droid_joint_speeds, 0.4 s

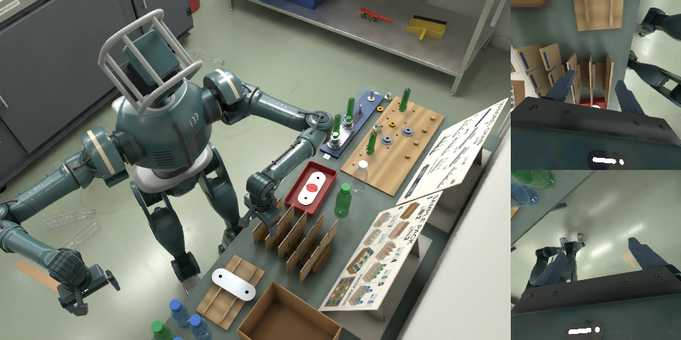R joints 66 87 -55 114 -87 100 -153, 356 -420 199, 0 0 -100, 0 -100 0, 110. L joints 86 31 -81 106 89 -98 -9, 421 94 172, -1 0 -100, -99 -12 1, 74. Torso joints 431. Base. Camera 1002 -243 1350, -52 29 -80, 56 83 -6

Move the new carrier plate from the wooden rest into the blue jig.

[0.00, 0.00, 0.00, 0.00, 0.00, 0.00, 0.00, 0.00, -0.08, -0.47, -0.10, -0.45, -0.15, 0.11, -1.14, 0.32, 0.000, 0.000, 0.000, 0.000]
